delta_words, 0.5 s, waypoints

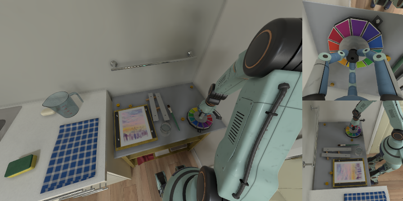R 361 630 388, 9 99 8, -99 8 14, 27, tips 0 -20 146, 19 10 146, -20 11 146. Base. Camera 700, 0 78 63, 100 0 0

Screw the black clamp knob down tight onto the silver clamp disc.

R left 3 down 2 cw 61 close 15t499515493i481491490m519489489
